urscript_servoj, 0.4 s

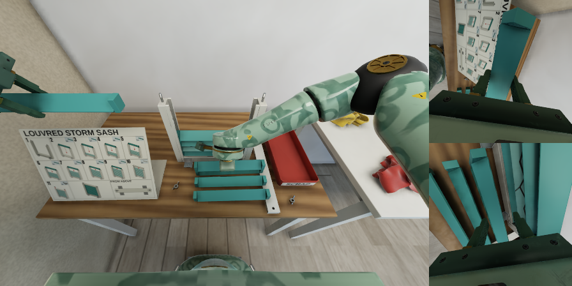R joints 108 11 -123 109 -140 77 -3, 475 -44 850, 41 -5 -91, 91 2 41, 53. L joints 136 84 -102 116 -124 109 -93, 456 421 1118, 42 0 -91, 91 0 42, 42. Torso joints 290. Base. Head 0 50. Camera 162 0 1321, 64 0 -77, 0 -100 0
servoj([1.8765, 0.1931, -2.1554, 1.9032, -2.4511, 1.3495, -0.0577]) # right
rq_move(131) # right
servoj([2.3673, 1.4637, -1.7740, 2.0263, -2.1628, 1.8938, -1.6163]) # left
rq_move(157) # left
set_torso([0.290])
set_base([0.000, 0.000, 0.0000])
set_head([-0.0015, 0.8729])

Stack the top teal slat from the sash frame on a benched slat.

servoj([1.9736, 0.1325, -2.0241, 1.7431, -2.2488, 1.3706, -0.2458]) # right
servoj([2.3676, 1.4630, -1.7734, 2.0255, -2.1612, 1.8939, -1.6161]) # left
rq_move(179) # left
set_head([0.0009, 0.8723])
